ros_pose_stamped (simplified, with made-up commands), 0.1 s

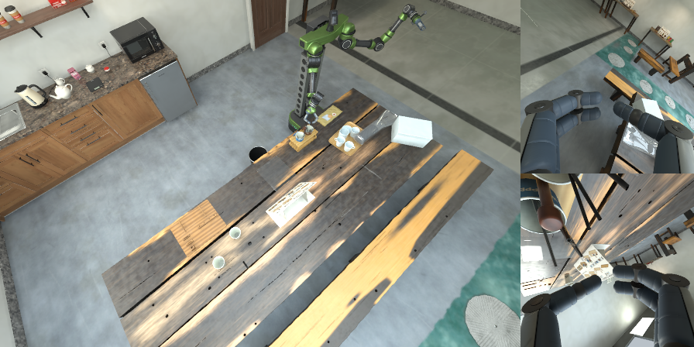R 527 -658 297, 66 -49 -56, 71 65 27, 14, tips 0 -16 129, 12 15 131, -12 15 131. L 583 655 599, 84 20 -51, 42 -83 37, 14, tips 0 16 129, 12 -15 131, -12 -15 131. Base. Camera 1303 -1750 1850, -39 24 -89, 63 78 -6
right_pose: {position: {x: 0.5271, y: -0.6578, z: 0.2965}, orientation: {x: 0.413, y: 0.781, z: -0.071, w: 0.463}}
right_gripper: {position: 0.0138}
right_thumb: {thumb_x: 0.0000, thumb_y: -0.0159, thumb_z: 0.1293}
right_index: {index_x: 0.0115, index_y: 0.0153, index_z: 0.1310}
right_middle: {middle_x: -0.0115, middle_y: 0.0146, middle_z: 0.1308}
left_pose: {position: {x: 0.5830, y: 0.6546, z: 0.5989}, orientation: {x: 0.820, y: 0.287, z: 0.492, w: 0.052}}
left_gripper: {position: 0.0141}
left_thumb: {thumb_x: 0.0000, thumb_y: 0.0162, thumb_z: 0.1291}
left_index: {index_x: 0.0115, index_y: -0.0149, index_z: 0.1307}
left_middle: {middle_x: -0.0115, middle_y: -0.0151, middle_z: 0.1308}
base: {forward: 0.0000, left: 0.0000, turn_left: 0.000}

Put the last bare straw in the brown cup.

right_pose: {position: {x: 0.5230, y: -0.6967, z: 0.3144}, orientation: {x: 0.293, y: 0.907, z: -0.071, w: 0.294}}
right_gripper: {position: 0.0139}
right_thumb: {thumb_x: 0.0000, thumb_y: -0.0167, thumb_z: 0.1295}
right_index: {index_x: 0.0115, index_y: 0.0150, index_z: 0.1307}
right_middle: {middle_x: -0.0115, middle_y: 0.0148, middle_z: 0.1307}
left_pose: {position: {x: 0.5829, y: 0.6541, z: 0.5991}, orientation: {x: 0.821, y: 0.287, z: 0.492, w: 0.051}}
left_gripper: {position: 0.0147}
left_thumb: {thumb_x: 0.0000, thumb_y: 0.0168, thumb_z: 0.1296}
left_index: {index_x: 0.0115, index_y: -0.0149, index_z: 0.1303}
left_middle: {middle_x: -0.0115, middle_y: -0.0153, middle_z: 0.1309}
base: {forward: 0.0000, left: 0.0001, turn_left: 0.000}
